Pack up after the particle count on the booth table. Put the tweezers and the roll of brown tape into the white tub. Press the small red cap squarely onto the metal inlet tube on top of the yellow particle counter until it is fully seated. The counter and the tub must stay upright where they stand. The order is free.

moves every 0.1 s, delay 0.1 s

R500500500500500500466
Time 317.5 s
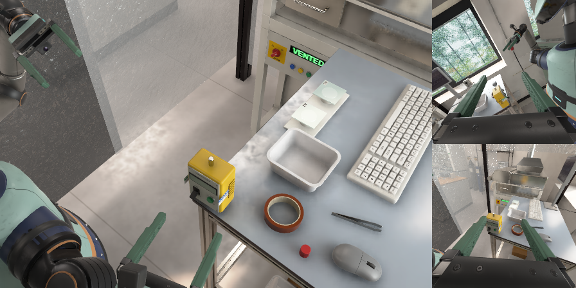C552 R490639320534530589593502463080e467687240 L423635404566507426429538440080e356697450

R506506502499501500500
R515516506498503501500
R526525509496505502500
R535531510493507503500
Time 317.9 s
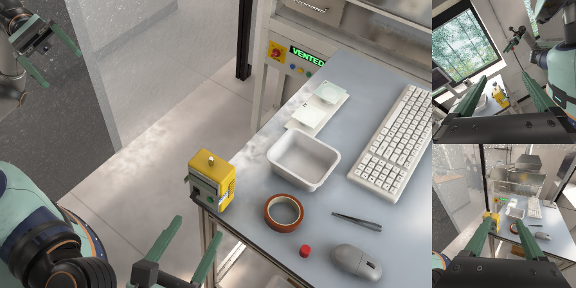C552 R494644321536532587592502461051e466688239 L423635404566507426429538440080e356697450

R540535511491510504500
R541536511491511504500
R541536510490512505500e505484498
R540537511490513506500e511479500
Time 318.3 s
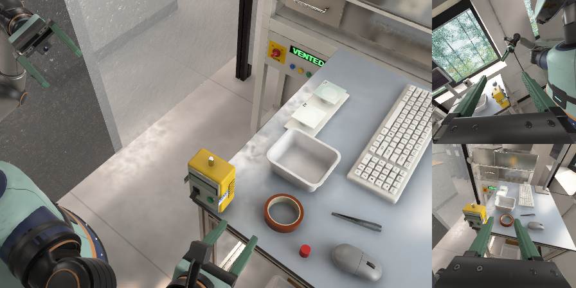C552 R511659326545545577586502448046e463686238 L423635404566507426429538440080e356697450

R539539512490514507500e516477502
R537540512490514507500
R535541513490513507500
R533541513491513508500
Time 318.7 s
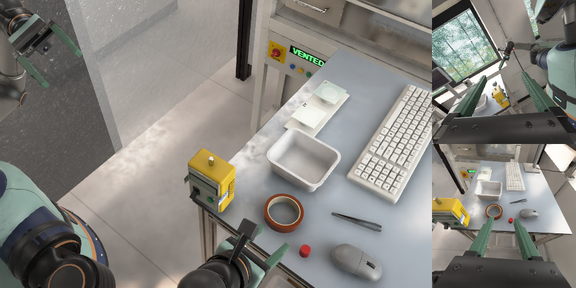C552 R528676331553561559574501433046e470677239 L423635404566507426429538440080e356697450

R531543514492513508500
R530543514493511507500
R528543514494509506500
R526542514496508505500
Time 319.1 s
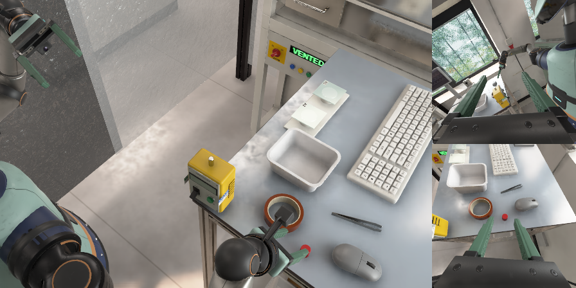C552 R541694337554573542562500421046e483669246 L423635404566507426429538440080e356697450

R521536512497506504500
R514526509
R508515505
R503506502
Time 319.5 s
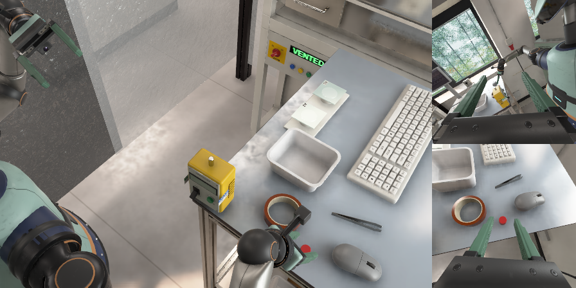C552 R548708342552577536557500418046e492668253 L423635404566507426429538440080e356697450

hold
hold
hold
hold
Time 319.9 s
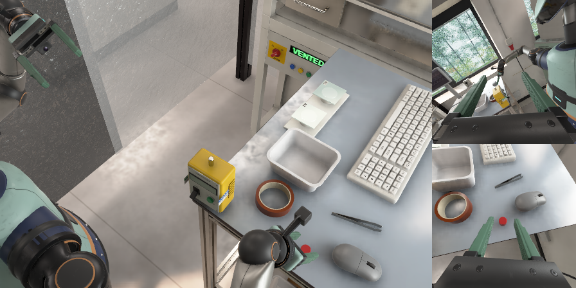C552 R549709342553577536557500418046e493668253 L423635404566507426429538440080e356697450

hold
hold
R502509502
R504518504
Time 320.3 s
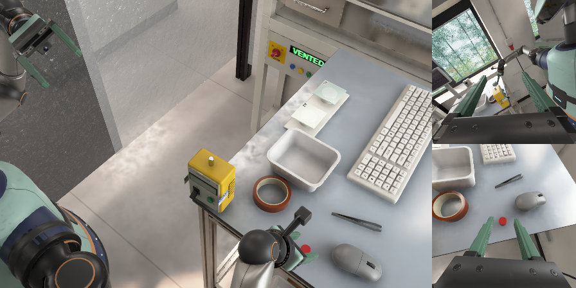C552 R549709342553577536557500417046e493668253 L423635404566507426429538440080e357697450

R506522505
R506521505
R504518504
R503513503
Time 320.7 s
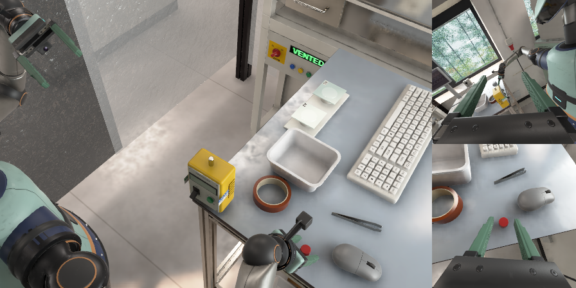C552 R551718344553577536557500418046e495669255 L423635404566507426429538440080e357697450

R502507501
hold
hold
R500499500500500499460
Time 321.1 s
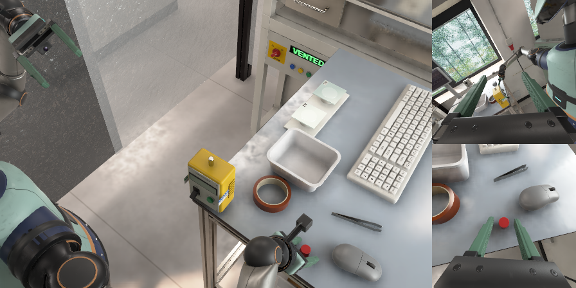C552 R552721344553577536557500418046e495669256 L423635404566507426429538440080e357697450

R500500500500500499460
R500500500500500500460
R500500500500500501465
hold
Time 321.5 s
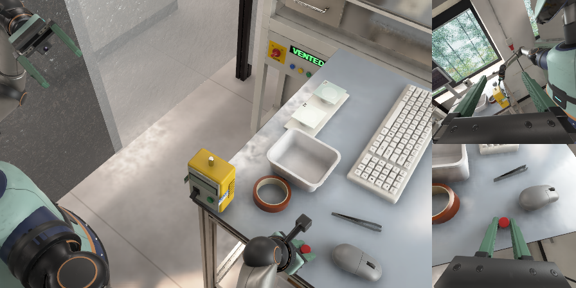C552 R552721344553577536557500418023e495669256 L423635404566507426429538440080e357697450

hold
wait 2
R499492501
R496484502
R487476505
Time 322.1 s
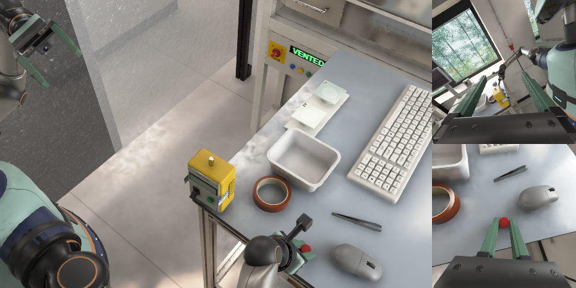C552 R552719345553577536557500418022e495669256 L423635404566507426429538440080e357697450

R479470509
R471467514500498500500
R466467517500496500500
R463468518500494500500
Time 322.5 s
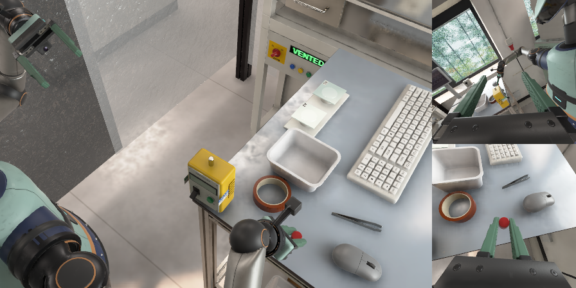C552 R544707348553577537557500418022e496669257 L423635404566507426429538440080e357697450

R463469518500493500500
R462469518500492500500
R462470519500491500500
R462471520500491501500
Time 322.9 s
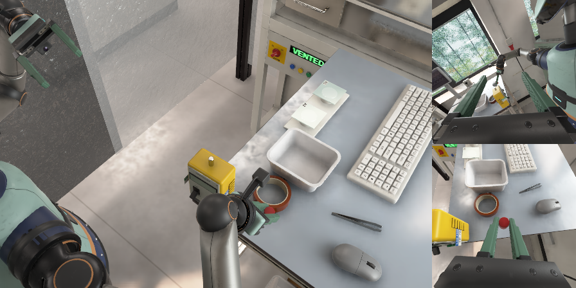C552 R527693356549576542565500424022e501669263 L423635404566507426429538440080e357697450

R461472520500491501500e518490530 Le500500500
R461473520500492500500e516484534
R460474521500492500500
R461479522500493500500
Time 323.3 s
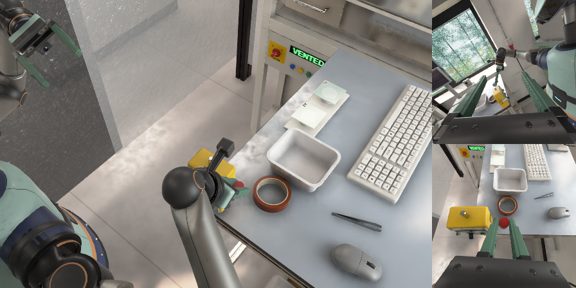C552 R510681364543576548574500433022e508665275 L423635404566507426429538440080e357697450

R464483522500495500500
R473492518500497500500
R481499512
R491502506
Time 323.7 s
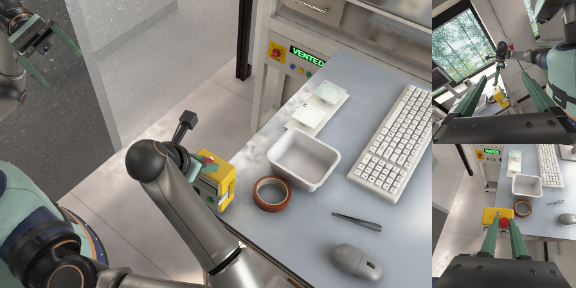C552 R495674373540576551579499439022e513658293 L423635405566507426429538440080e356697450

hold
hold
R500500500
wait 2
R504501506
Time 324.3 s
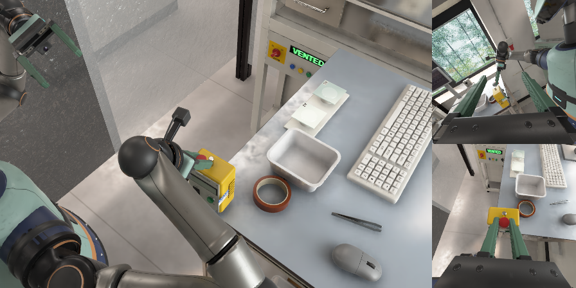C552 R493674375539576551580500439022e514657296 L423635404566507426429538440080e356697450

R509502511
R511504514
R510504513
R507503509500500500500
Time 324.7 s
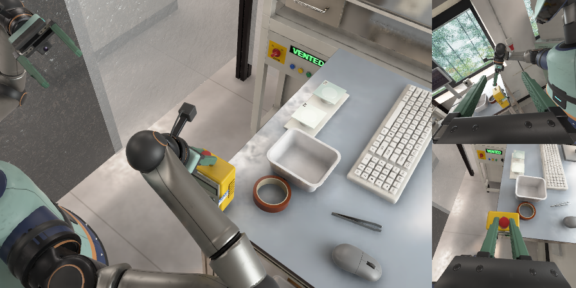C552 R496675379539576551580500439022e514658298 L423635404566507426429538440080e356697450

R504503505
R502502503
hold
hold
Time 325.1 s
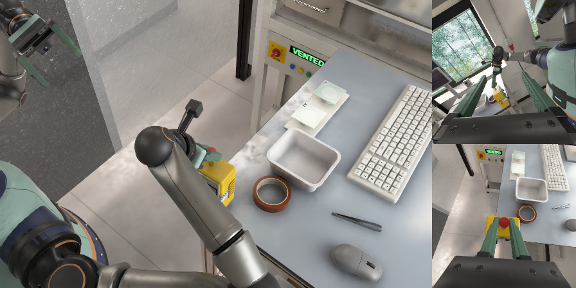C552 R498677382539577551580500439022e514659299 L423635404566507426429538440080e356697450

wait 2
R499503500
R499505500
R500505500
R501505499
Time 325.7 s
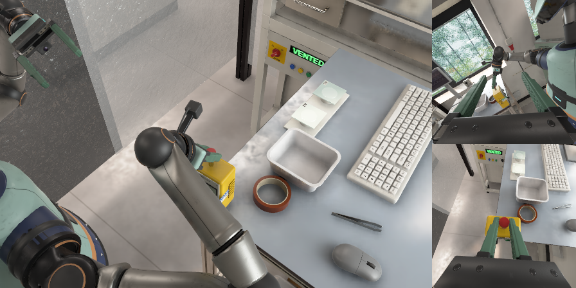C552 R498678382539576551580500440022e514659299 L423635404566507426429538440080e356697450

R500505499
R500505500
R500505501
R500505500
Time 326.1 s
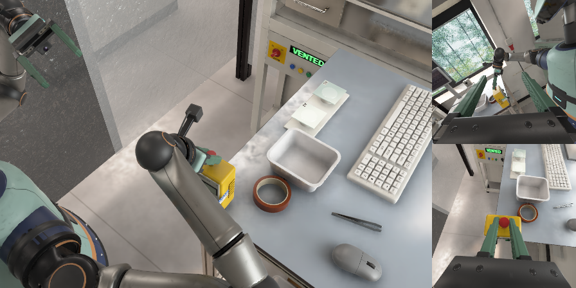C552 R498680382539576551580500439022e515660298 L423635404566507426429538440080e356697450

R500505500
R500505500
R500505500
R500505500
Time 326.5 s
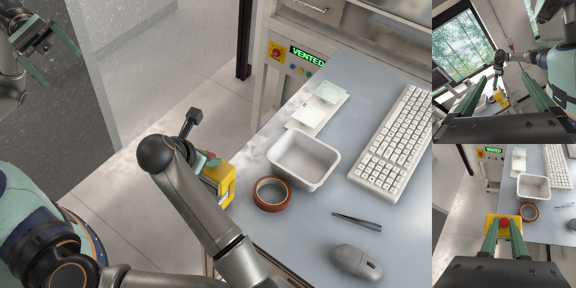C552 R498682382539576551580500440022e515661298 L423635404566507426429538440080e356697450

R500505500
R500500500
hold
hold
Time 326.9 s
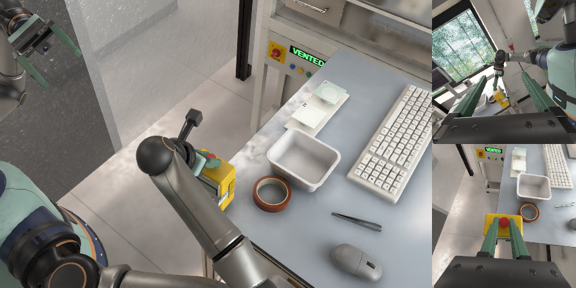C552 R498682382539576551580500439022e515662298 L423635404566507426429538440080e356697450

hold
hold
hold
R500501500500500500518
hold
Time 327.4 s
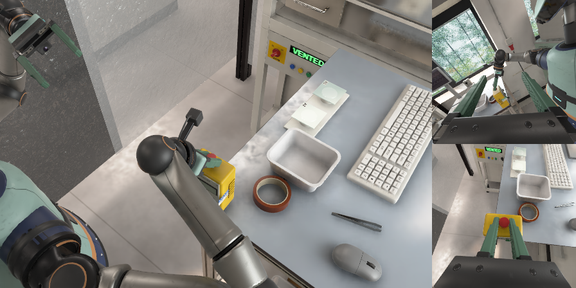C552 R498682382539576551580500439022e515662298 L423635404566507426429538440080e356697450

hold
hold
R500496499
R497487494
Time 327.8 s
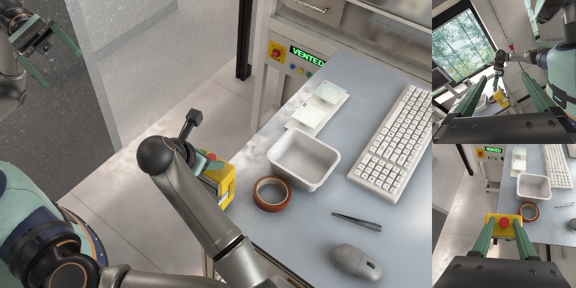C552 R498682382539576551580500439040e515662298 L423635404566507426429538440080e356697450

R500479487
R517481477
R535490471
R544504475501502500500
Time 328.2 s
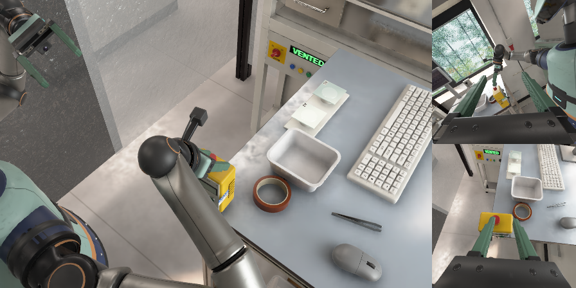C552 R503675374539576551580500439040e514660292 L423635405566507426429538440080e356697450

R547516482502503499500
R545526490502503498500
R542532496503504497500
R539537501503504497500
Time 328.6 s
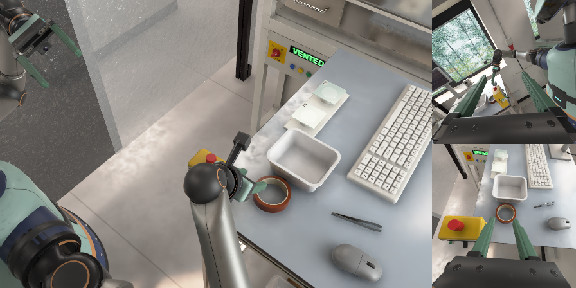C552 R522683368543574552577500436040e508667274 L423635404566507426429538440080e356697450

R535540505502504498500
R530542509502504498500
R524540511502503498500
R516531510
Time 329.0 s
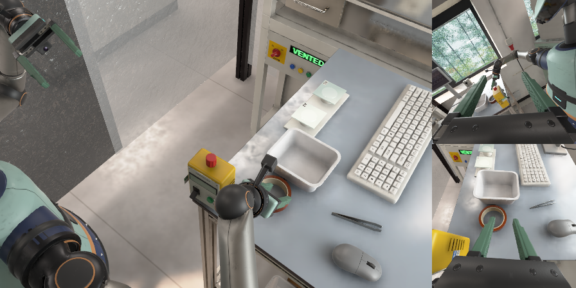C552 R537701370548571551573500432040e505670269 L423635404566507426429538440080e356697450

R509521508
R503510504
hold
R500500500
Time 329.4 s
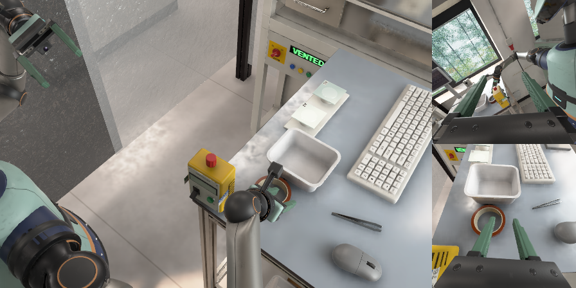C552 R540708372548571552573500432040e506672271 L423635404566507426429538440080e356697450

hold
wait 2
R502509503
R504519506
R506524507
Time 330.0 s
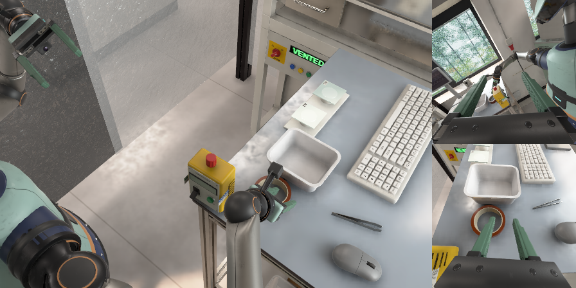C552 R541710373548571552573500432040e506672271 L423635404566507426429538440080e356697450

R506523507
R505519506
R504513504
hold
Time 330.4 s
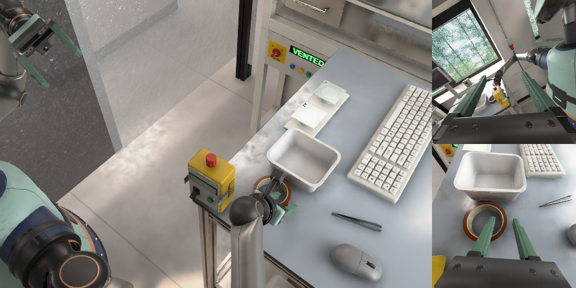C552 R543719376548571552573500432040e508675274 L423635404566507426429538440080e356697450

hold
R500500500
R500500500500500500460
hold
hold
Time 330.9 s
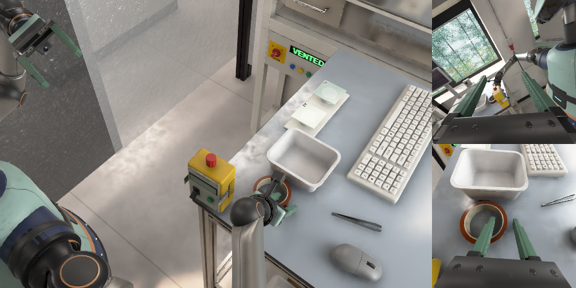C552 R544721376548571552573500432040e508675274 L423635404566507426429538440080e356697450

R500500500
hold
hold
hold
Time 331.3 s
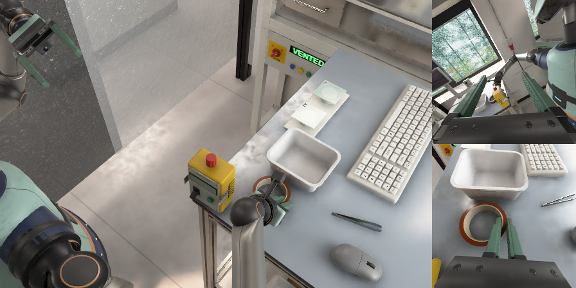C552 R544721376548571552573500432010e508675274 L423635404566507426429538440080e356697450

hold
hold
hold
R500492500
R500481501e501494500
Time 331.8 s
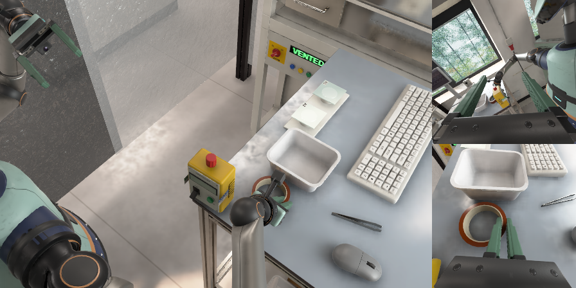C552 R544721376548571551573500432010e508675274 L423635404566507426429538440080e356697450

R502466502e502491502
R502455503
R503449504
R504447505
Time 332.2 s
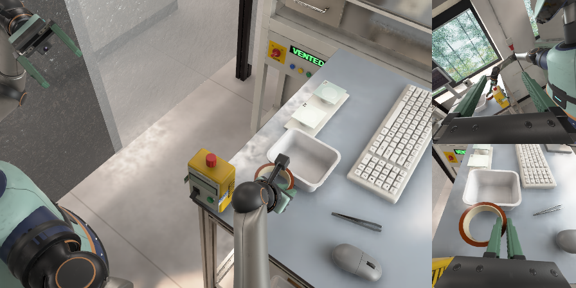C552 R544705377548571551573500432010e509672275 L423635404566507426429538440080e356697450

R505445507
R506447508
R508446510501499500500
R511449513e507483528
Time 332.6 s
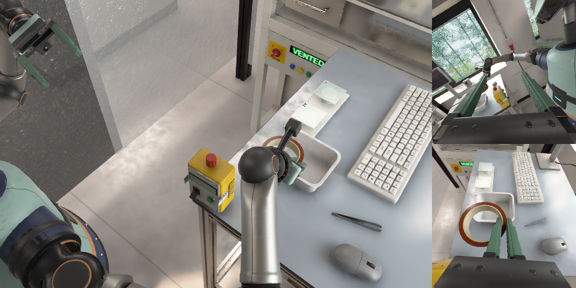C552 R547682380548571552573500432010e512668283 L423635404566507426429538440080e356697450

R517459519
R521478525500500500500
R522507525
R519535521
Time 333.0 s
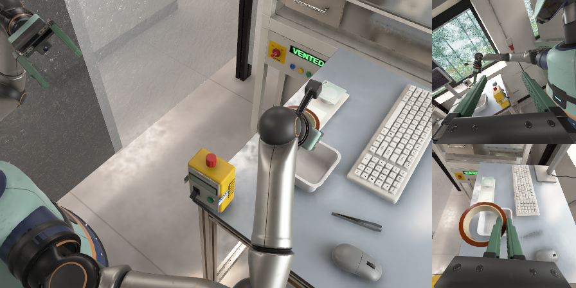C552 R555668389547571552574501433010e515662297 L423635405566507426429538440080e356697450

R516550516
R512552513
R510553511
R509549510500499500500
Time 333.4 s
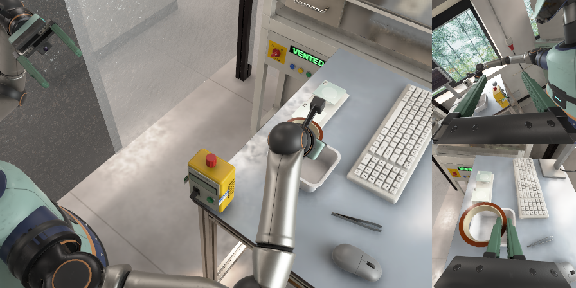C552 R561689396547571552574500433010e515669300 L423635404566507426429538440080e356697450

R508538508
R506524506
R503512504
hold
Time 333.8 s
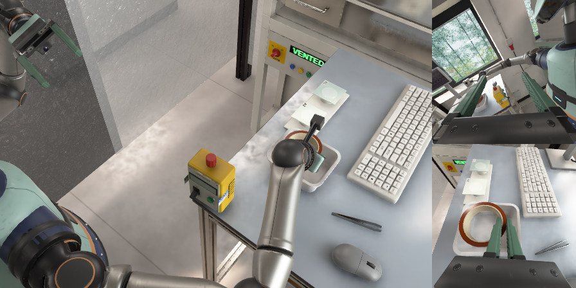C552 R564703399547571552574500433010e515674301 L423635404566507426429538440080e356697450

hold
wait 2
R501506500
R502515501e500501499
R502524501
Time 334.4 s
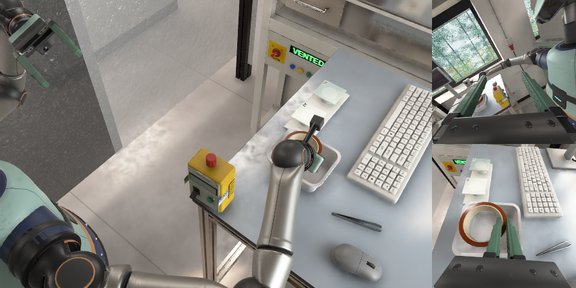C552 R564704399547571553574500433010e515675301 L423635404566507426429538440080e356697450

R501528500
R500527500
R500520500
R500513500
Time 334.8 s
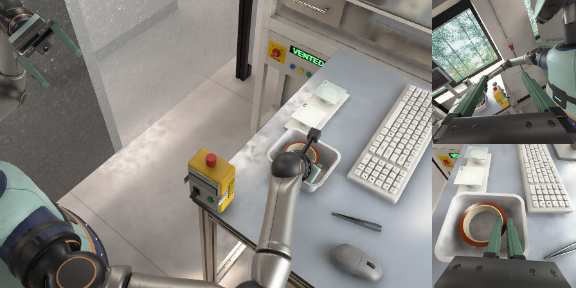C552 R565716400547571553574500433010e515678300 L423635404566507426429538440080e356697450

R500509500500500500513
hold
R500502500
hold
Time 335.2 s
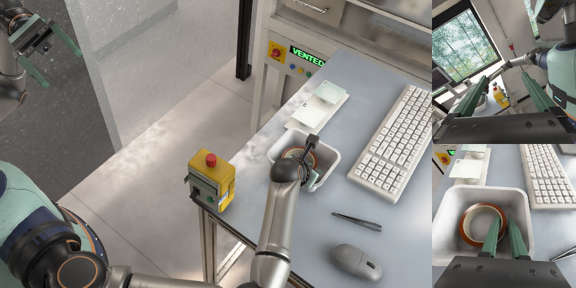C552 R565720400547571553575500433023e515679300 L423635404566507426429538440080e356697450

hold
hold
R498488499
R497476497500501500517
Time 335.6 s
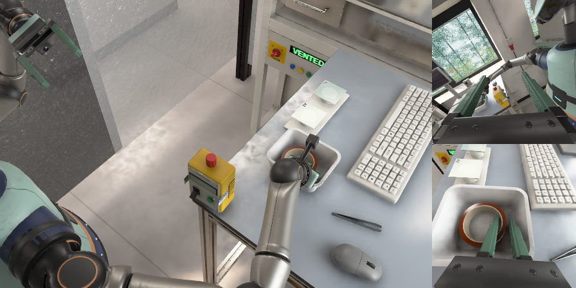C552 R565720400547571552575500433023e515679300 L423635404566507426429538440080e356697450

R497469494500506500500
R498469491500512500500
R502473487499516501500
R505480484499517501500
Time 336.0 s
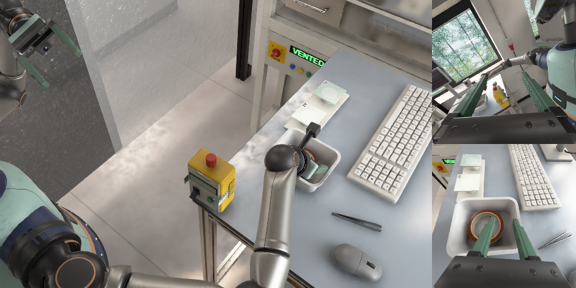C552 R564706396553571546566500425040e515676300 L423635404566507426429538440080e356697450

R507486483499518501500
R509490482499518501500
R511493482499518501500
R511496482499517502500
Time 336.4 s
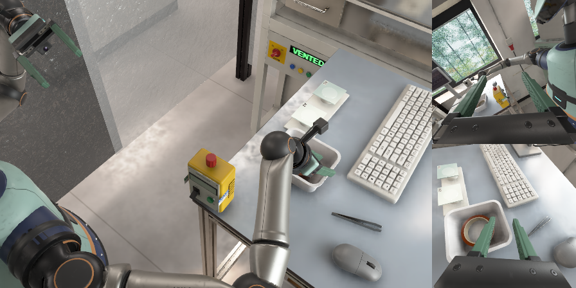C552 R567700389562572530544500410040e516673302 L423635404566507426429538440080e356697450

R511498482499518502500
R510499482500518501500
R510500483500517501500
R511501482499518501500
